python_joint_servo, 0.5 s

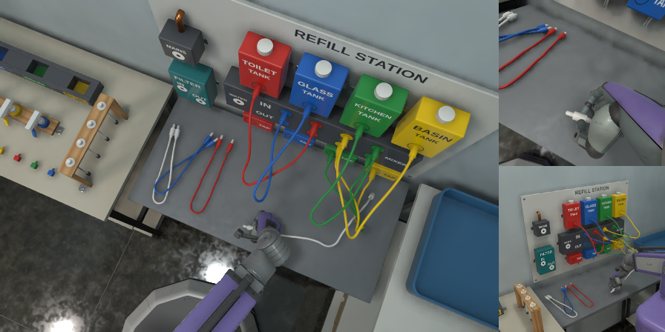R joints 28 66 11 25 -54 -23, 505 -146 757, -24 35 -90, 94 -15 -31, 0, tips 16 36 105, 20 58 104, 7 32 70, -7 29 63, -17 31 56. Torso joints 667. Base. Camera 377 -174 2017, 25 6 -97, 23 -97 -1
arm.servo_j([0.494, 1.155, 0.011, 0.436, -0.947, -0.410])
arm.gripper.move(0.000)
arm.move_thumb(0.016, 0.036, 0.105)
arm.move_index(0.020, 0.058, 0.104)
arm.move_middle(0.007, 0.032, 0.070)
arm.move_ring(-0.007, 0.029, 0.063)
arm.move_little(-0.017, 0.031, 0.056)
torso.move(0.667)
base.move(0.000, 0.000, 0.000)

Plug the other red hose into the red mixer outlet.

arm.servo_j([0.495, 1.154, 0.010, 0.436, -0.946, -0.411])
arm.move_thumb(0.019, 0.050, 0.096)
arm.move_index(0.022, 0.044, 0.095)
arm.move_ring(-0.008, 0.028, 0.062)
arm.move_little(-0.016, 0.031, 0.056)
torso.move(0.691)
